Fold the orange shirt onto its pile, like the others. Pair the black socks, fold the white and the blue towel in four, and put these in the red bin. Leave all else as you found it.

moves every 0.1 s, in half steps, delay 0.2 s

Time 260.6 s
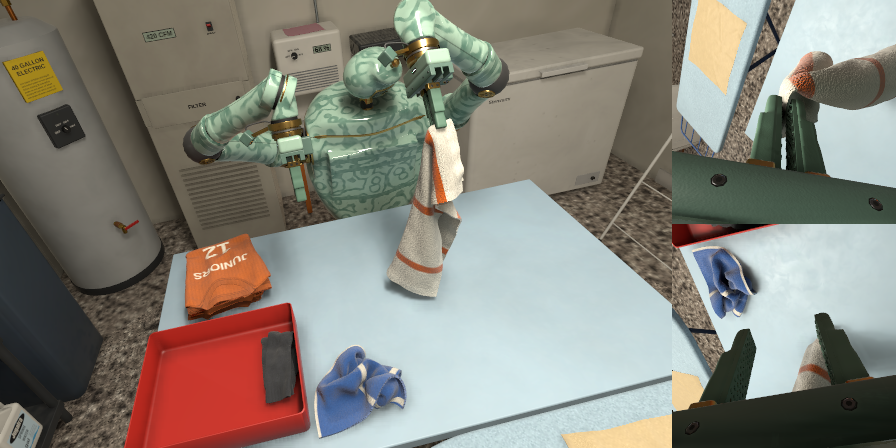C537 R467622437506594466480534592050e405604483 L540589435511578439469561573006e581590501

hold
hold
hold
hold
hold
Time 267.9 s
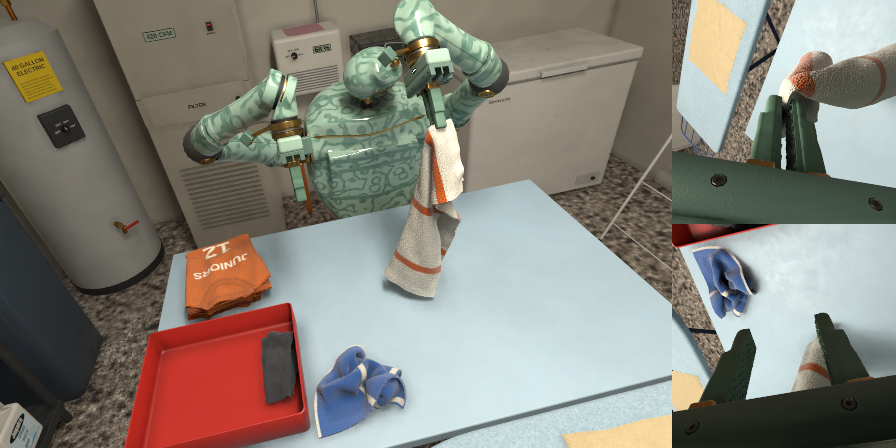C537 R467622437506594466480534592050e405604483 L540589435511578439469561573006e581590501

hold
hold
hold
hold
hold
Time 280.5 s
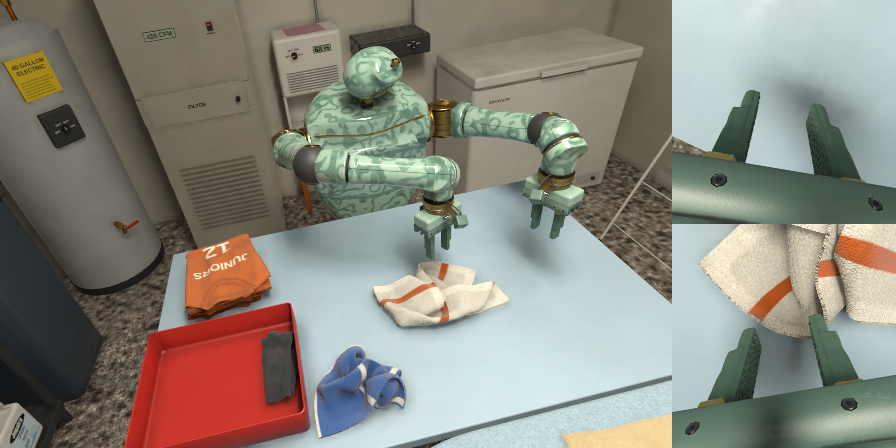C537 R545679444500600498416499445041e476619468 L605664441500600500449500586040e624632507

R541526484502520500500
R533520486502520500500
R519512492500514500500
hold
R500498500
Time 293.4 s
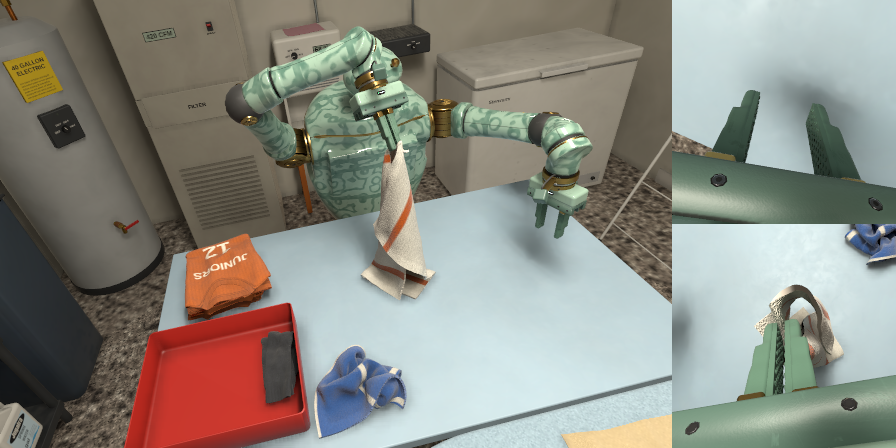C537 R520607451525582449410500457004e437583485 L606664442500600500450500586040e625632507

hold
hold
hold
hold
R504500496502508496500 L488494505491494507500
R509500491505516489500 L475492511481488512500
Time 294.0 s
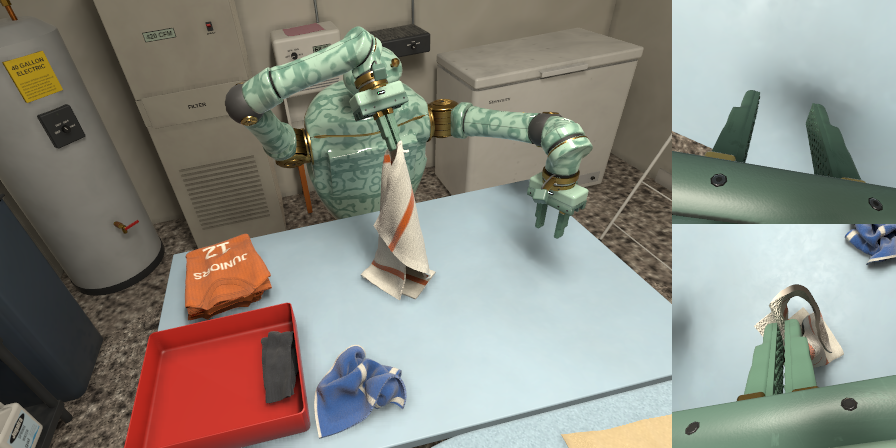C537 R520607451525582449410500457004e437583485 L606664442500600500450500586040e625632507

R515502488505518487500 L468488517476486517500
R517502486505518487500 L462486518476486517497
R518502482505518487500 L458484521476488517500
R518502480507518487500 L456486521478488516500
R520502480507518487500 L452486521478486518500
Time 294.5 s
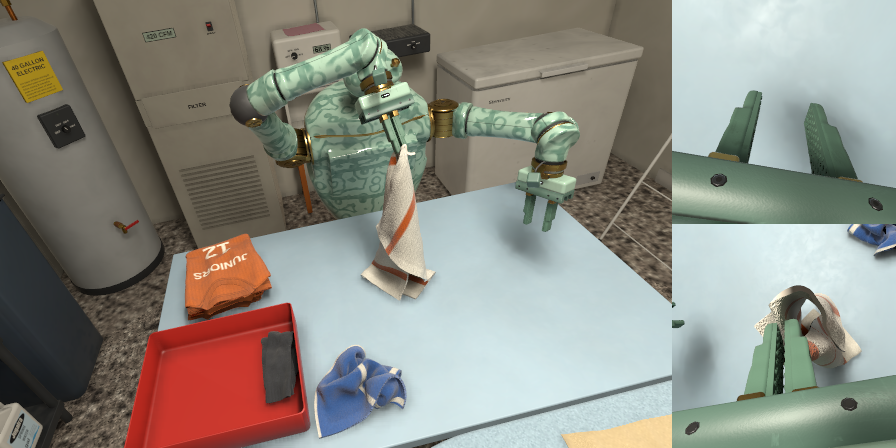C537 R524607448525582449405511471004e441584483 L597661445489597480439510579037e632637516

R522502478505518487500 L450484521478486518500
R524504477505518487500 L448484522478488516500
R524504477505518487500 L450486519478488516500
R524502475505518487500 L450488517476486517500
R524502475507518487500 L452492517478488516500
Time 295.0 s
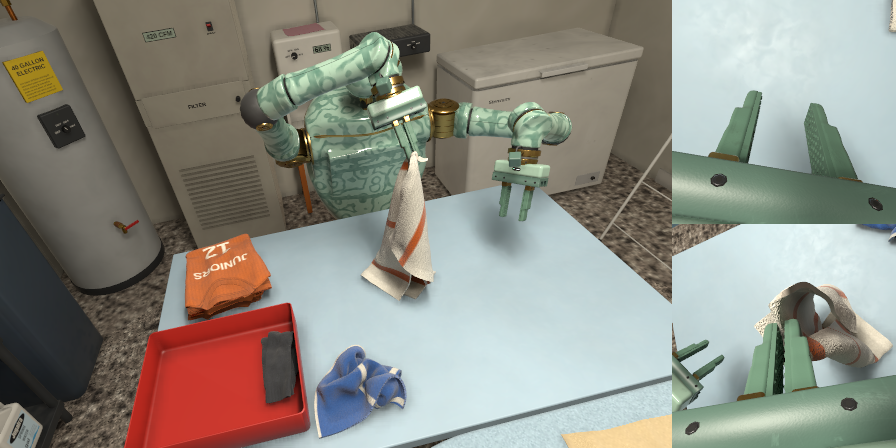C537 R530609441526582449403522488004e447586481 L584658450480588458428516568037e636640524

R524504475507518487500 L452492517482490518500
R524504475505518487500 L449492515486494520500
R524504477505518489500 L445492514486494520500
R524504477505518487500 L443494514486496518500
R524502477505520487500 L443494514488496517500
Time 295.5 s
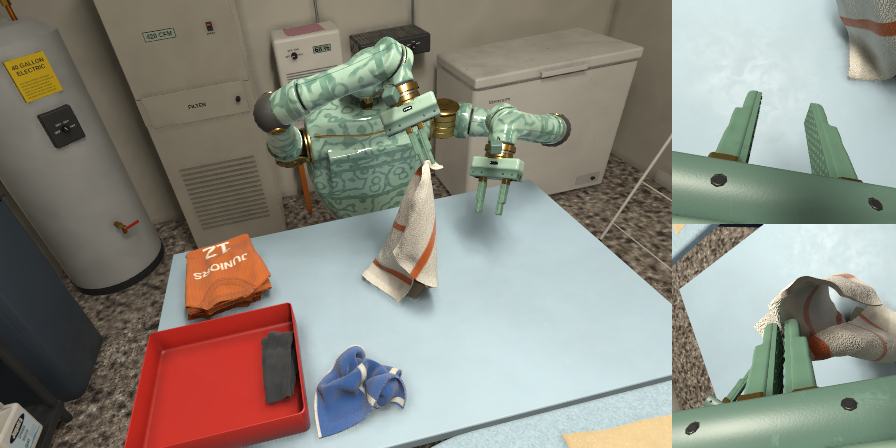C537 R536610435526582450406532505004e455589479 L571656454471576442420514558037e638644527

R522502478505520487500 L443494512488496519500
R520502480507518487500 L443494512486494520500
R518502482507516487500 L447496512486494520500
R516502484505518487500 L451496511488494519500
R515502486505518487500 L455496511488494517500
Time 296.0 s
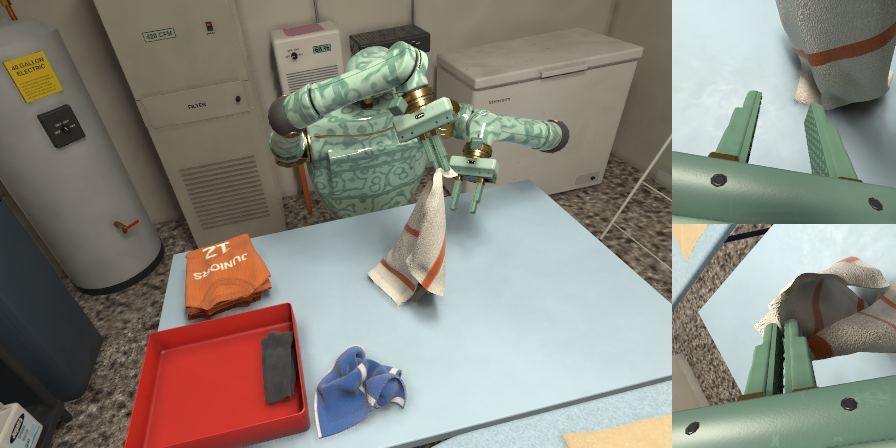C537 R542611429526582450412542522004e463591478 L557655456463563432415507552037e636648524

R513502489505518487500 L461494508486496518500
R509500489505516489500 L471494507488496517500
R506498495503512494500 L485496506493496511500
R502498500 L494498503496498504500
hold
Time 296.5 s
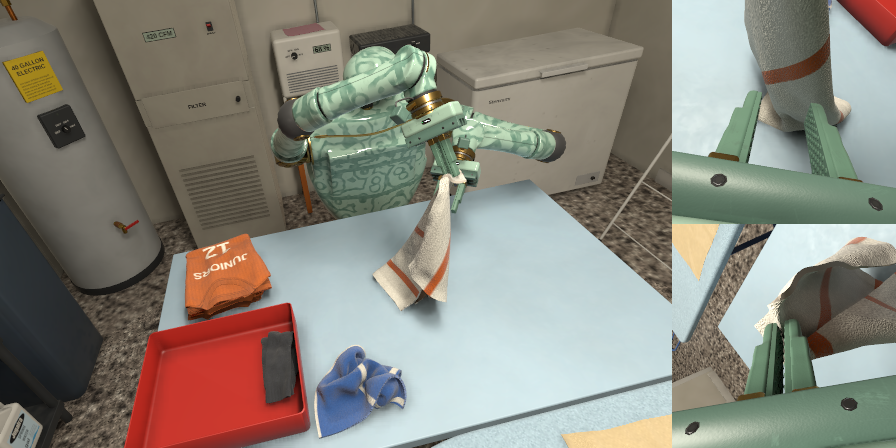C537 R545612426527582450420548536004e467593478 L548654458459551424412500548037e634653522

hold
hold
hold
L500500502
hold
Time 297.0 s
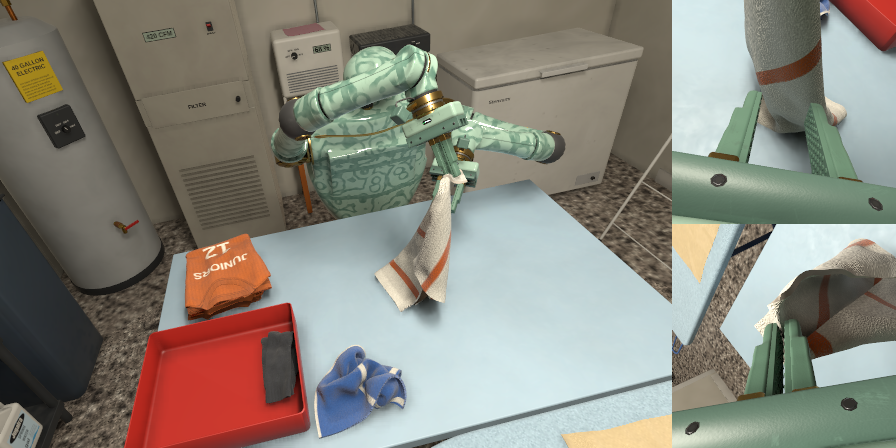C537 R545612426526582449420548537004e467593478 L548654458459550424412500548037e634653522

L500500500
hold
hold
hold
hold
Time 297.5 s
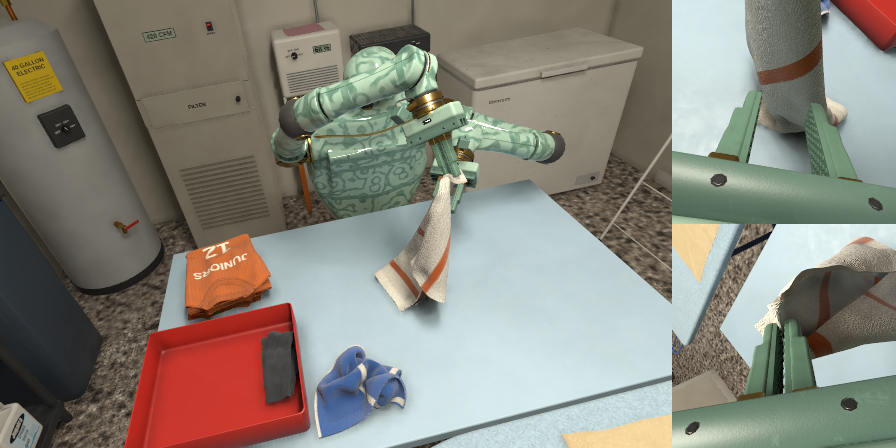C537 R545612426526582449420548537004e467593478 L548654458459550424412500548037e634654522

hold
hold
hold
hold
L486496499500494500500
L472492497500488500500
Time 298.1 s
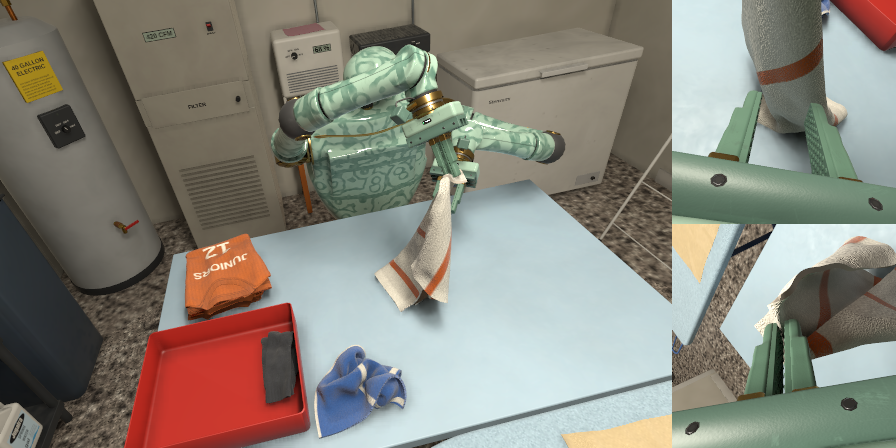C537 R545612426526582449420548537004e467593478 L548654458459550424412500548037e634654522

L457488494500484500500
L453488493500482500500
L449486491500482500500
R500498502500500498500 L449488493500484500500
L453490495498484500500
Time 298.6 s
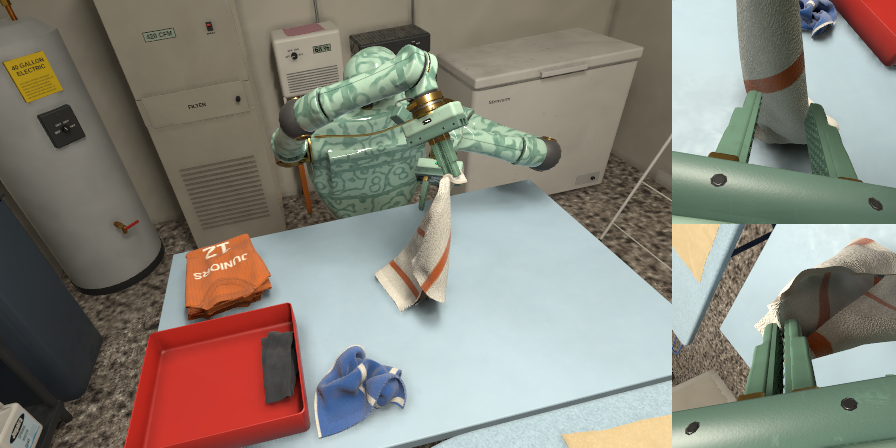C537 R545612426526582449420548537004e467593478 L538652456470550419406500535037e622649505

L459492494498484500500
L465496490500484500500
L470498485500482500500
L475502476500480500500
L478502466500480500500
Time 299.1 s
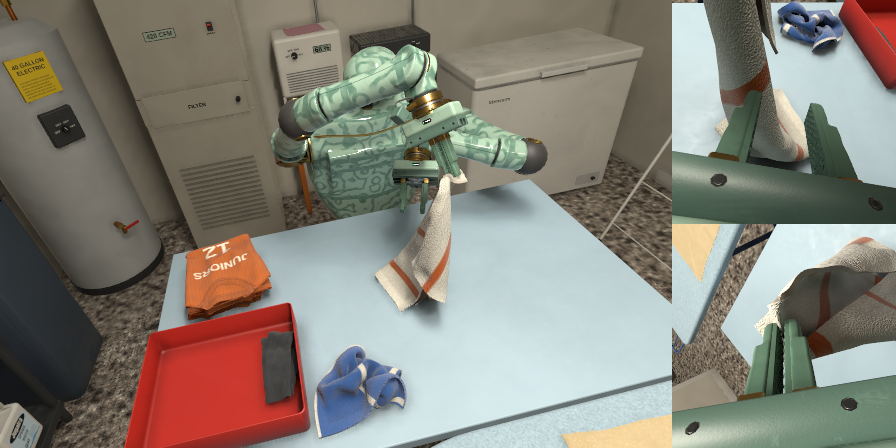C537 R545612426527582450421549536004e467593478 L527651453482550415402500521037e606642492

L480502460500482500500
L484502459500482500500
L486502459500482500500
L488504463500482500500
L488502467500480500500
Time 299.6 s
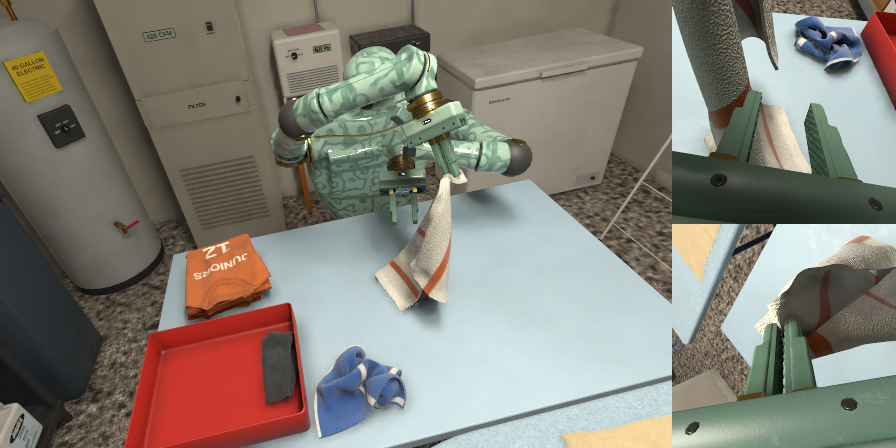C537 R545612426527582450421549536004e467593478 L523652443498550414400501503037e594639487

L489502475500482500500
L493500487
L498498496498496500500
R500498502
L500498502500500500500
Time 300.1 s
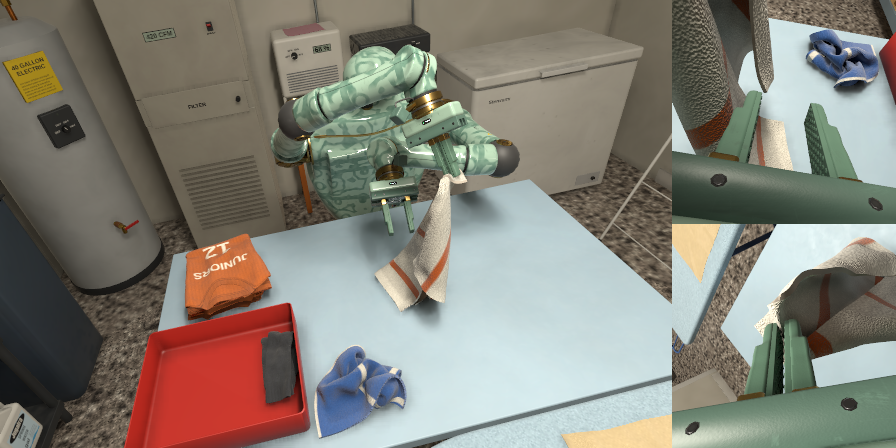C537 R545612426527582450421549536004e467593478 L521652437508550414400501491037e587637484

hold
hold
hold
hold
hold
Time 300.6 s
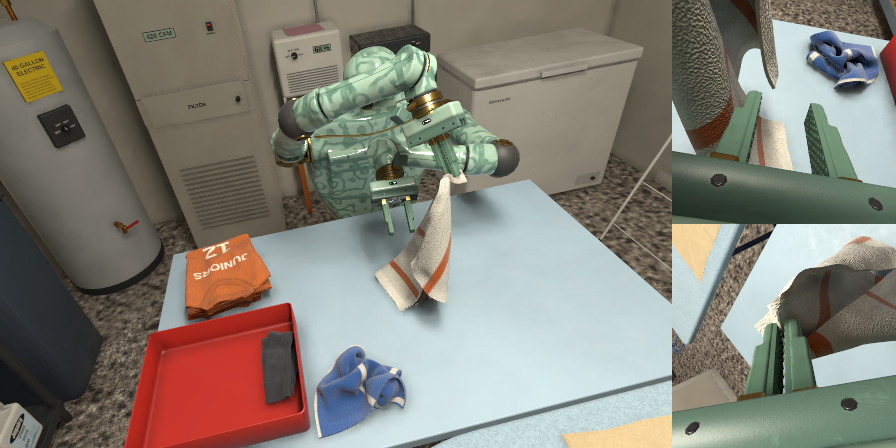C537 R545612426527582450421549536004e467593478 L521652437508550414400501491037e587637484

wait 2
L501504492498496500500
L504510483496492500500
L505516475496488500500
L505516471498488500500
L505518469498490500500
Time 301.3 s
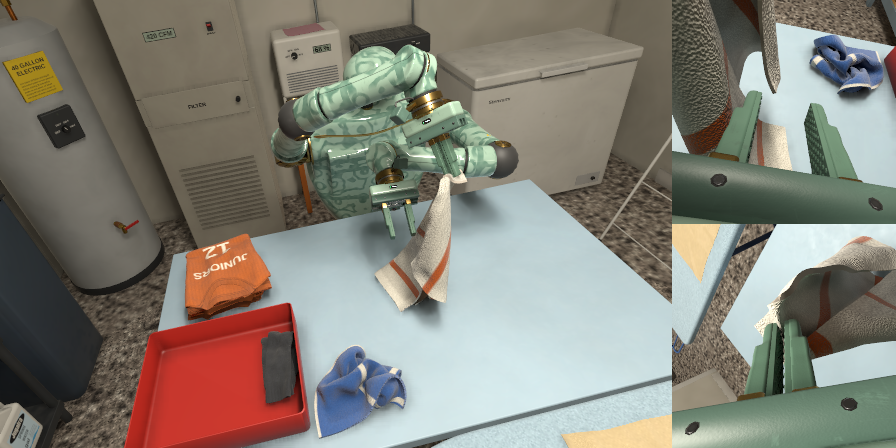C537 R545612426527582450421549536004e467593478 L522654434512549414401500486037e586638484

L505516469496490500500
L507516467496492500500
L508514463498494500500
L510516461500496500500
L510514463500496500500
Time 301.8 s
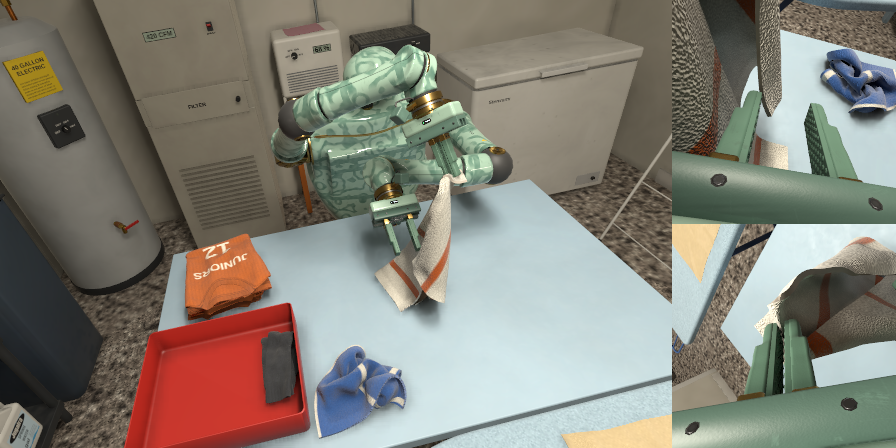C537 R545612426527582449421549536004e467593478 L523659425520547414403500478037e583642483

L509512467500496500500
L507508475500496500500
L505504487
hold
hold
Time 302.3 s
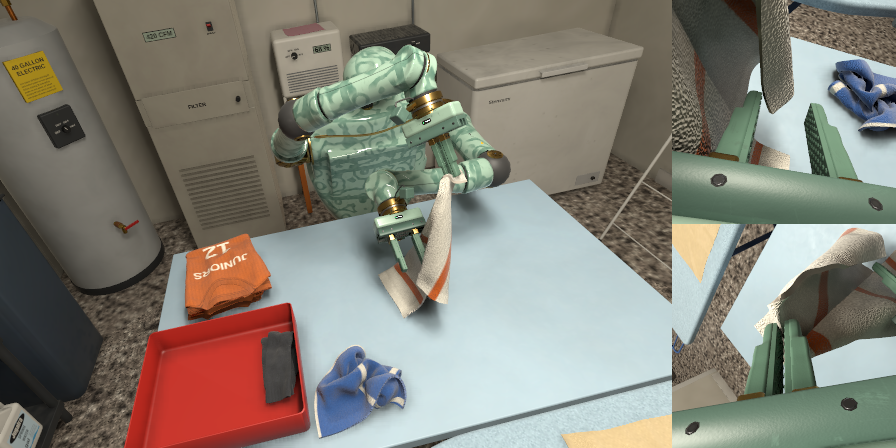C537 R545612426527582450421549536004e467593478 L526662417523547415403500474037e582643483

hold
hold
hold
L498498502
hold
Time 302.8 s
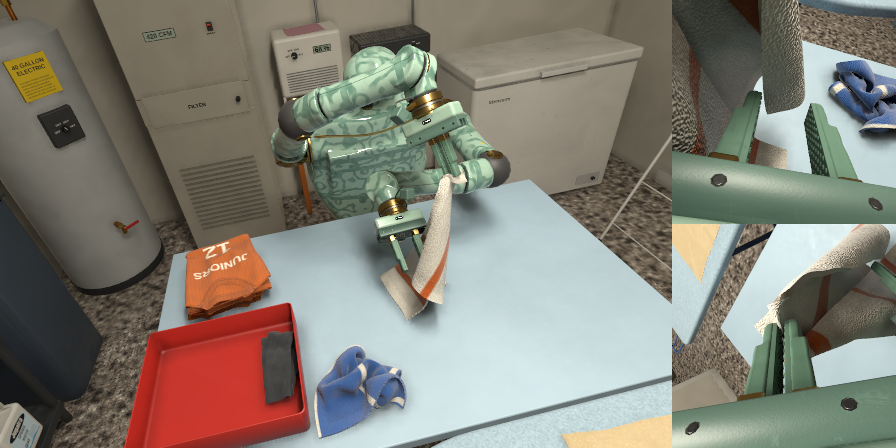C537 R545612426527582450421549536004e467593478 L526662417523547415403500474037e582643483

hold
hold
hold
hold
hold
hold
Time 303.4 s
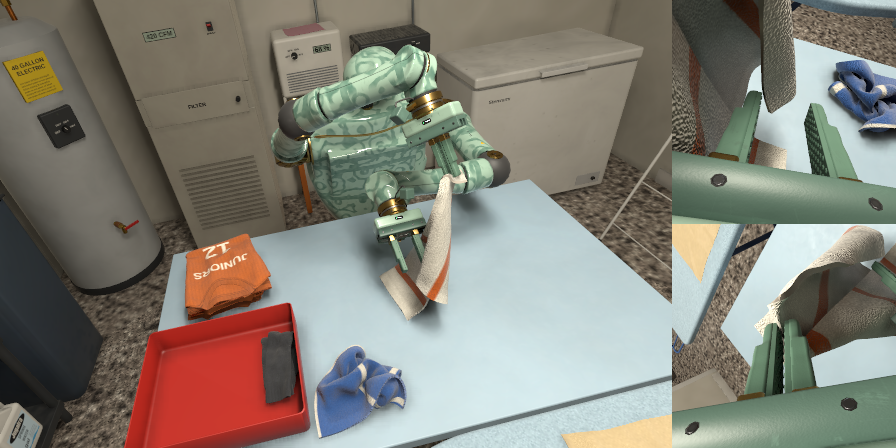C537 R545612426527582450421549536004e467593478 L525662417523547415403500474037e582643483

hold
hold
hold
hold
L500498500500498500509
L502498498500492500500
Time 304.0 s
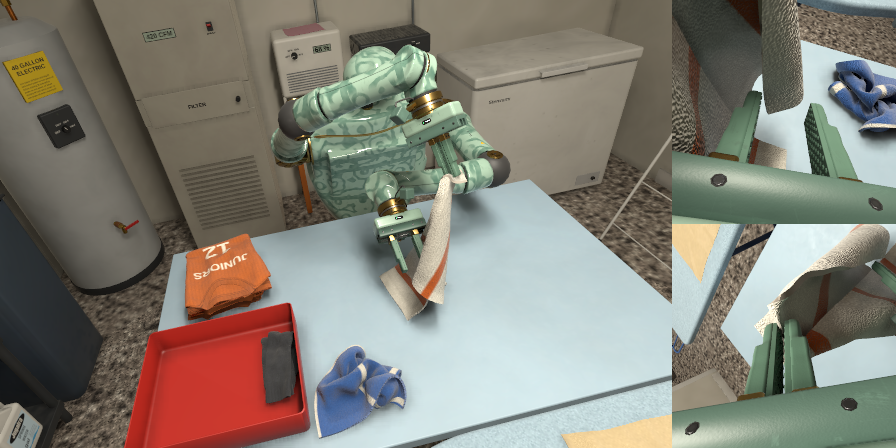C537 R545612426527582450421549536004e467593478 L525662417523547415403500474037e582643483

L503498494498488500500
L503498490498488500500
L505500487498488500500
L504500485498490500500
L504500483498490500503
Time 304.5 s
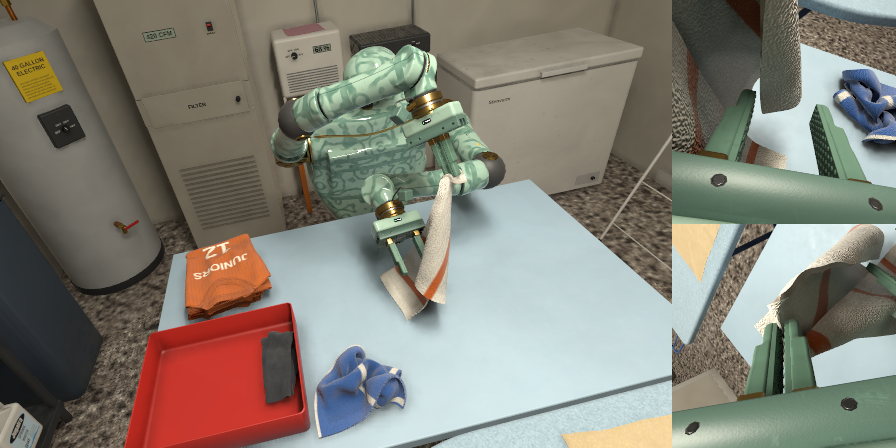C537 R545612426527582449421549536004e467593478 L526662415530547417406500466046e578644482

L504498485498490500500
L503498490498492498500
hold
L500498498500498500500
L500498500
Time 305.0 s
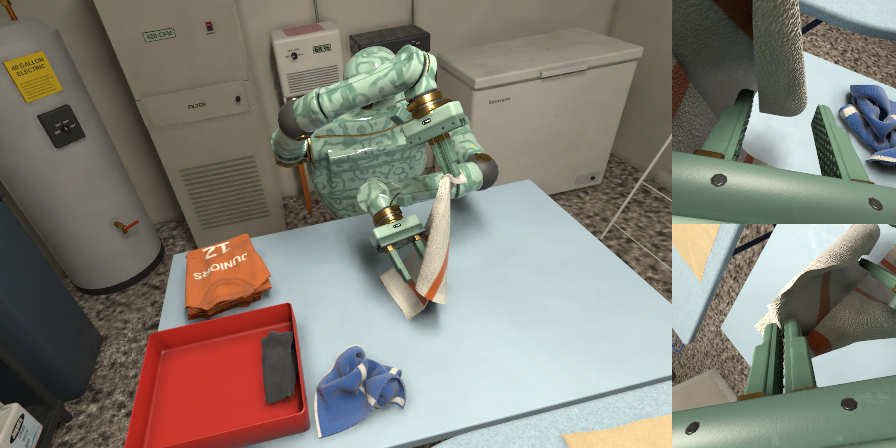C537 R545612426527582450421549536004e467593478 L527662411537545419409500459049e574644482

hold
hold
hold
hold
hold
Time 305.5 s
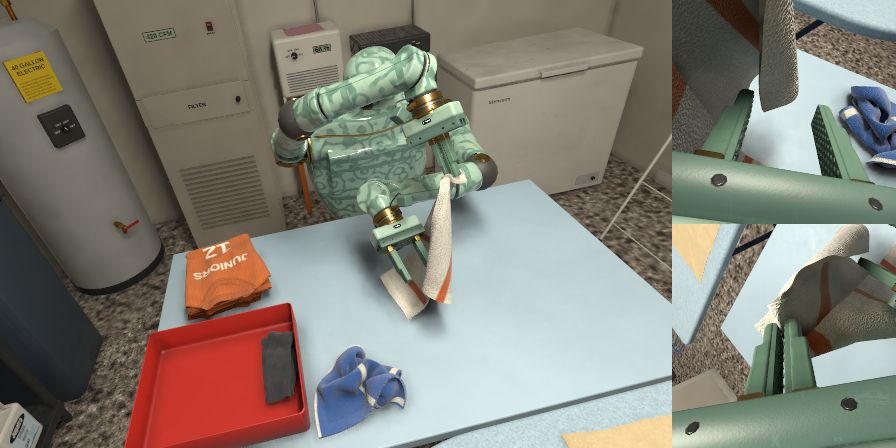C537 R545612426527582450421549536004e467593478 L527662411537546419409500458049e574644482

hold
hold
hold
hold
hold
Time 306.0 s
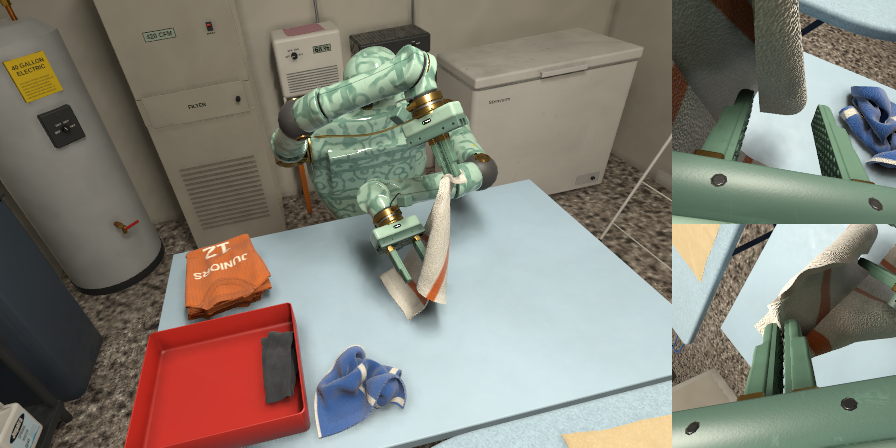C537 R545612426527582450421549536004e467593478 L527662411537546419409500458049e574644482

hold
hold
hold
hold
hold
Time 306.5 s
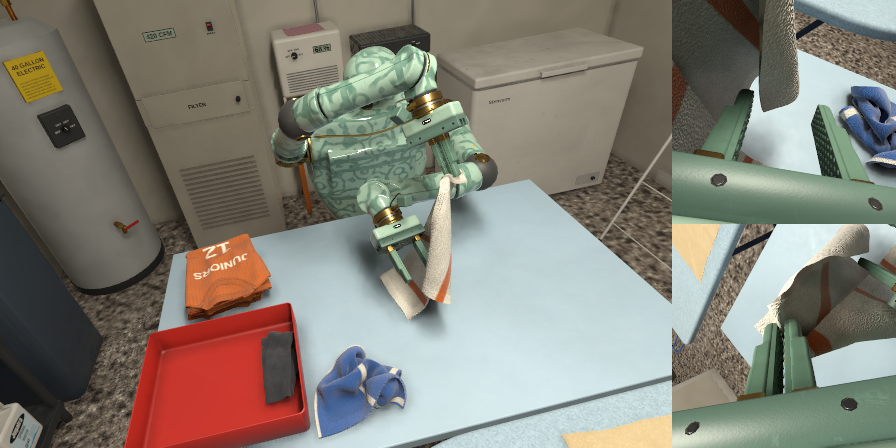C537 R545612426527582450421549536004e467593478 L527662411537546419409500458049e574644482

hold
hold
hold
hold
hold
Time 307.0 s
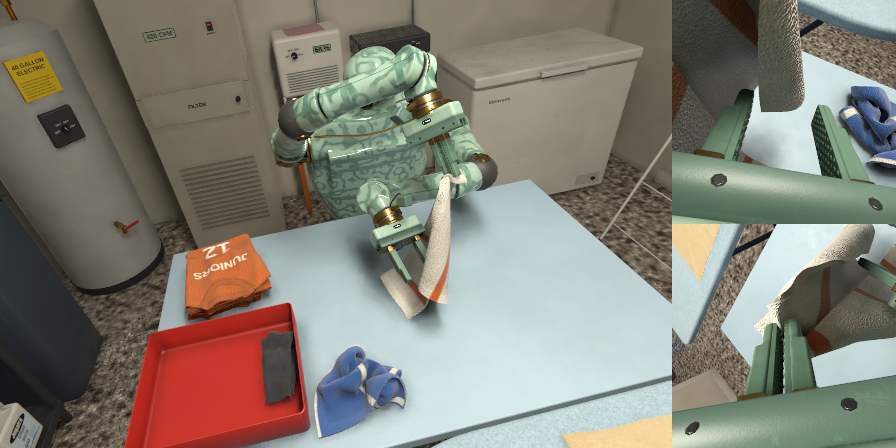C537 R545612426527582450421549536004e467593478 L527662411537546419409500458049e574644482

hold
L498498500500502500490
L498500498500502500481
L499500494
L499500494500502498490
L497498494
L498498496
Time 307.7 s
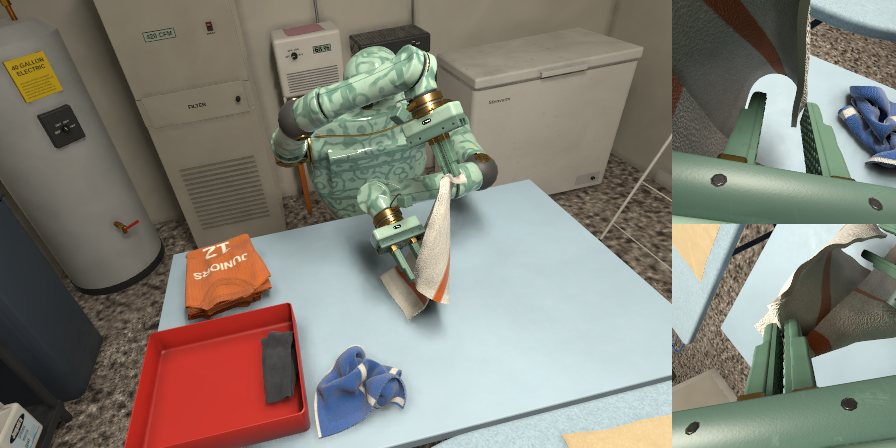C537 R545612426527582450421549536004e467593478 L527663410536546419409500459019e574644482

hold
hold
hold
hold
hold
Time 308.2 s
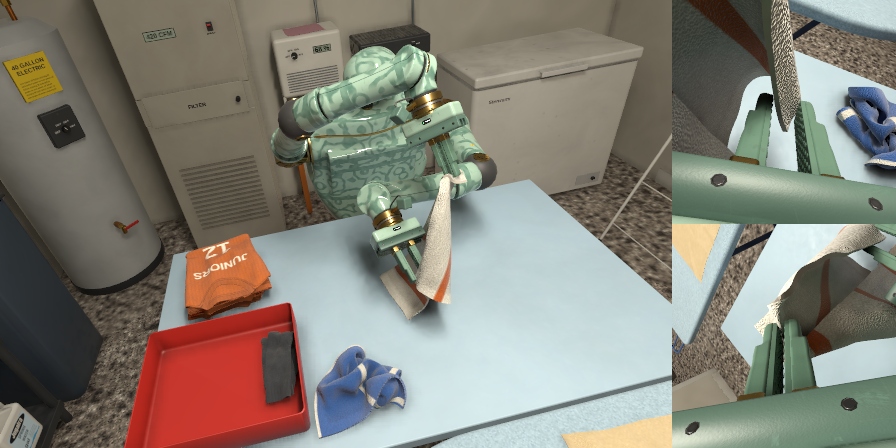C537 R545612426527582450421549536004e467593478 L527663409536545418408500460020e574643482

hold
L500500502500502500490
L500500502500502500490
L500498502500500500491
L500498500500500500495
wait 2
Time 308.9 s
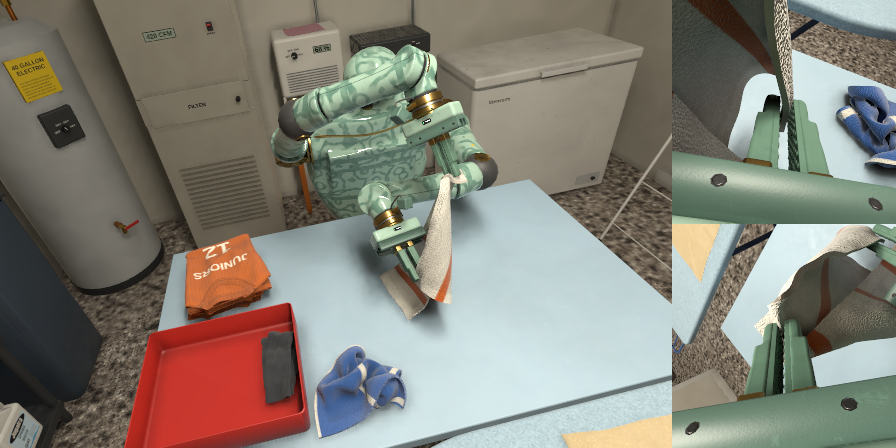C537 R545612426527582450421549536004e467593478 L527663409535545418408500461003e574643482

hold
hold
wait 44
R498496496503510494500 L494492517502502498500e500492500
R497492490505518487500 L487488534e500490500
R497490486506522483500 L485482544504504496500
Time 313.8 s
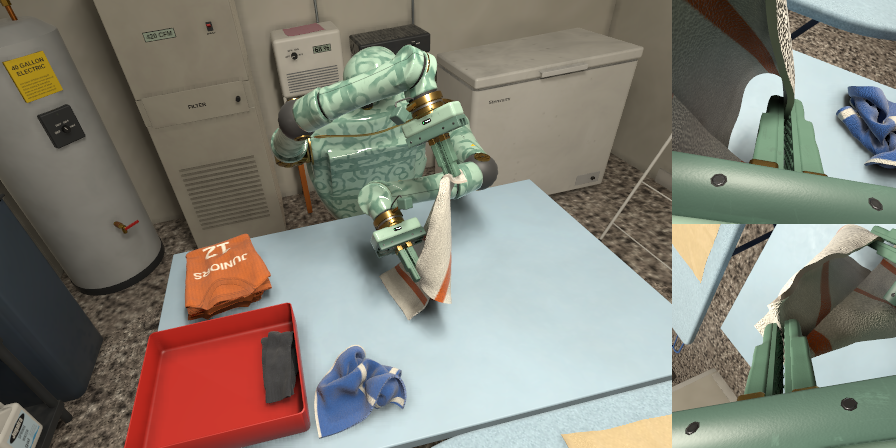C537 R545612425527582450421549537004e467593478 L527663409535546418408500461003e574643482

R496490484504524483500 L483482548506504495500
R494490481504524483500 L480478554506504495500
R494488483504522483500 L478478559504502496500
R492486483506522481500 L478476561504502496500e490470499
R490486485506524481500 L480474560506504495500e492434501
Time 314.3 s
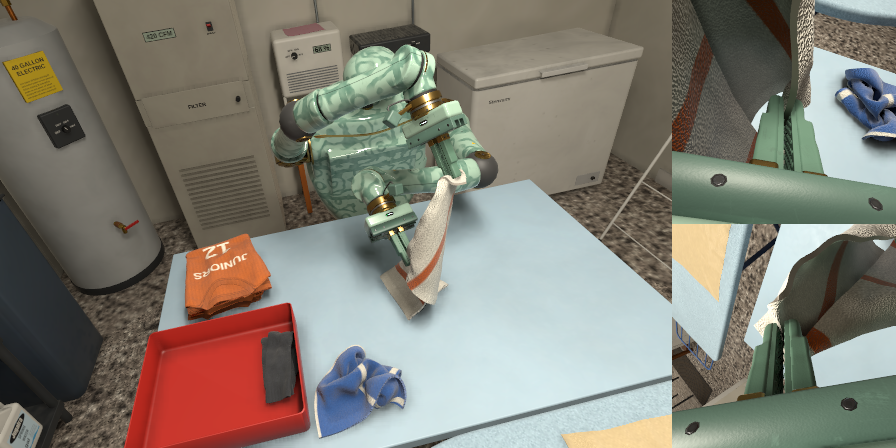C537 R544610421528581448438557554004e468594477 L522658421534547419407505465003e573642482

R489486487504524483500 L484474556506504495500e494414505
R487486491504524483500 L488474554505504493500e495408511
R483486494506522483500 L493472551509506489500e498410516
R477488496506522483500 L499466550510510485500e502412522
R470488497506522481500 L507460550510512483500e507414527
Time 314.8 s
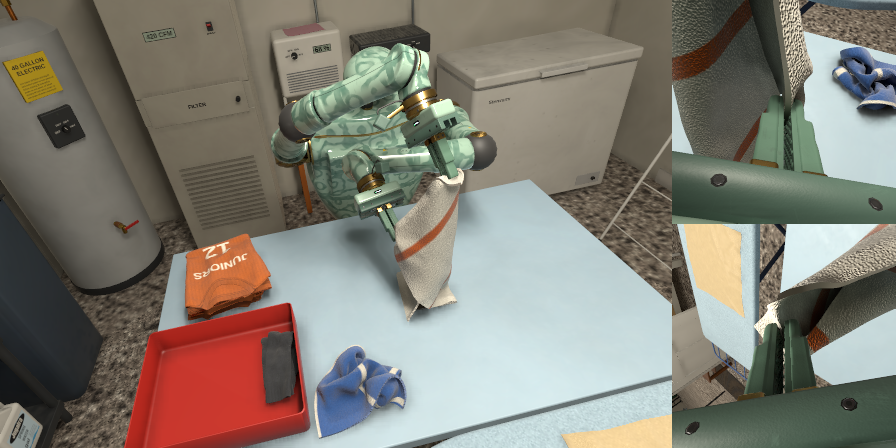C537 R541607417529579446460562568004e466594477 L518652436532549419406511469003e572622484

R463488496504522481500 L513456547508512483500e512412535
R459486494506522481500 L517454546510512483500e516414541
R459486496506522483500 L517454548510512483500e516436535
R461488496506522481500 L519456544508512483500
R463490496506522481500 L518458538508512483500
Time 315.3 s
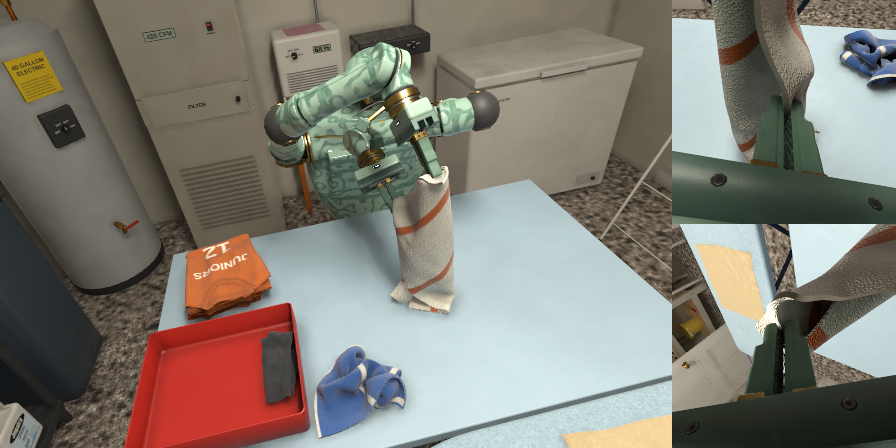C537 R532604415531577444485562577004e456594475 L520641448531551420406527481003e575601492

R467492495506522481500 L515466533510512483500
R476492497506520483500 L511472527508510483500
R486496499503514490500 L508482515505506489500
R494498501
hold
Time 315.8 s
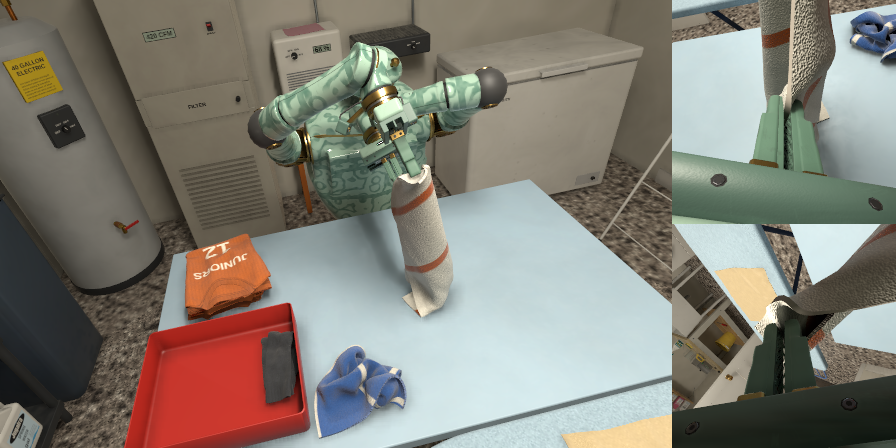C537 R524602414532575442509559580004e448595474 L524632457529553420409541494003e579594497

hold
hold
hold
hold
R502498502
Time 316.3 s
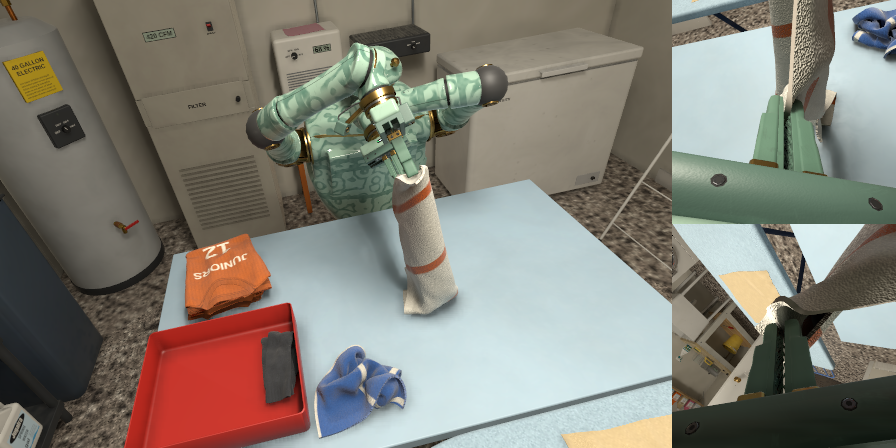C537 R524602414532574441510559580004e448595474 L524632457529553420409542494003e579594497

hold
R500496502
hold
hold
hold
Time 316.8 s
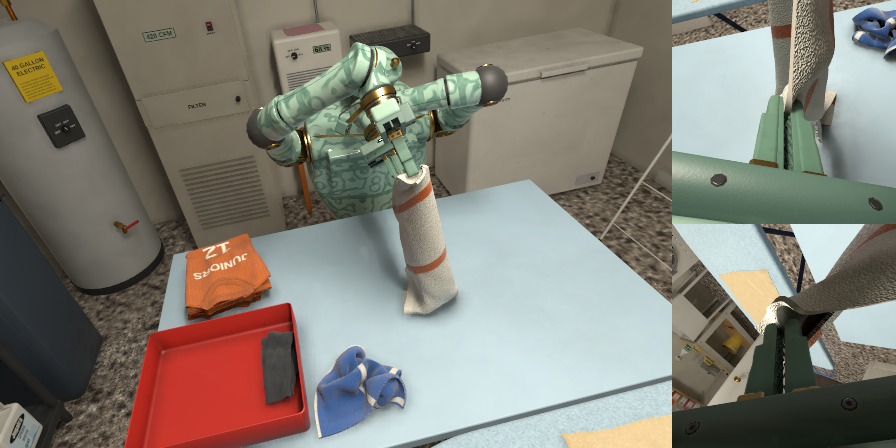C537 R524601414532574441510559580004e449594474 L524632457529553420409542494003e579594497

hold
hold
hold
hold
hold
hold
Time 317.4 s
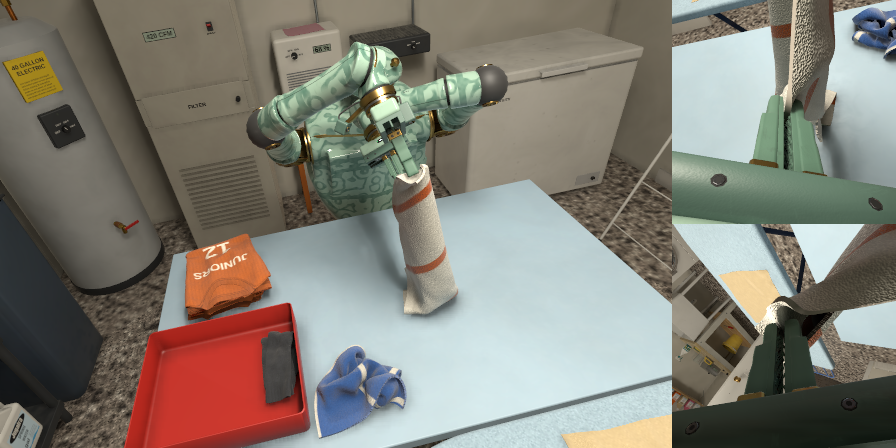C537 R524601414532574441510559580004e449594474 L524632457529553420409542494003e579594497

R488494505503508492500 L509486507503506492500
R477490508506518481500 L520470514508512483500
R469484511508522477500 L528458519510514479500
R465484514510520479500 L534454521510514479500
R463482514510520479500 L538448520510514479500
